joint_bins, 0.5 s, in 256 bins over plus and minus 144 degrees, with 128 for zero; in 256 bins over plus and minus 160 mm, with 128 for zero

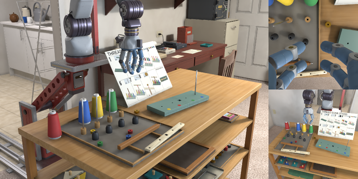R joints 15 28 108 0 44 -105, 712 -136 234, 0 0 -100, 0 100 0, 24, tips 18 -20 147, 18 20 147, -18 20 147, -18 -20 147. Torso joints 535. Base. Camera 1521 -1093 564, -61 73 -32, 77 64 0

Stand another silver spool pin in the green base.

136 134 128 128 121 120 49 128 128 128 128 128 128 128 128 128 128 128 128 128 128 128 128
